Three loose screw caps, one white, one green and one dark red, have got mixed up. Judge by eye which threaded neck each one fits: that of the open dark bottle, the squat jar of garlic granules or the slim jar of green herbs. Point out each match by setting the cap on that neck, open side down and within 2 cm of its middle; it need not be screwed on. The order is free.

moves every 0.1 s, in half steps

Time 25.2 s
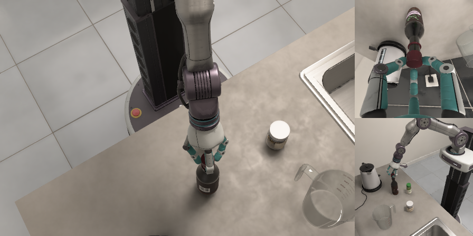C567 R500745329504593463591482463027t500479623i520512623m487508621e495647388

R499510502
R497510500
R497510500
R497510503
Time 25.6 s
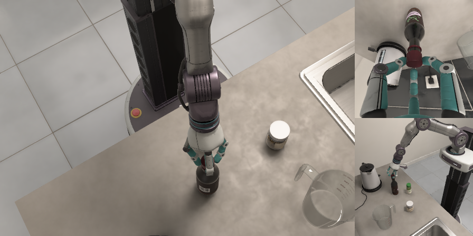C567 R500747329504593463591482463027t500479623i520512623m487508621e495649387

hold
R499502502
hold
hold
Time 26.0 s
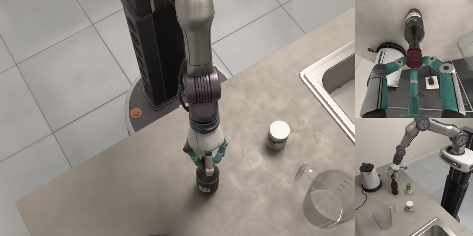C567 R500748329504593463591482463027t500479623i520512623m487508621e495650387

Rt500503499i495498499
Rt500501500i498499500
Rt500499500i501501500m499501500
Rt500497500i503502500m497502500
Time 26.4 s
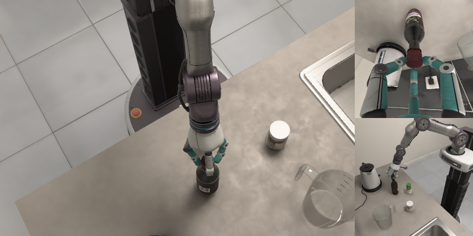C567 R500748329504593463591482463027t500478623i520512623m487508621e495650387

Rt500495500i504503500m495503501
Rt500491500i507504500m490506501
Rt500494500i505503500m491505501
Ri502501500m492504501
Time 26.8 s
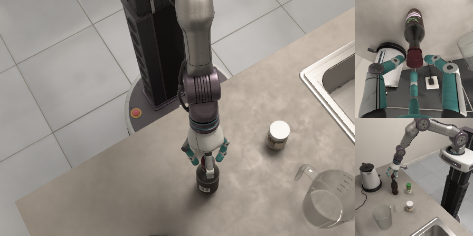C567 R500748329504593463591482463041t500472623i526515623m480511622e495650386

hold
hold
R497496503
R498484506
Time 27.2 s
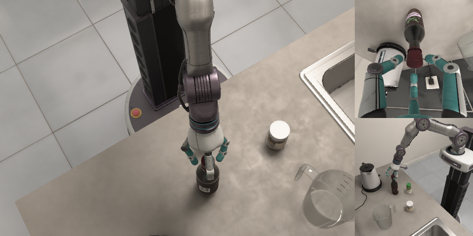C567 R500748329504593463591482463047t500470623i527515623m475515623e495649387

R497470510
R496450526
R495436540
R494434544
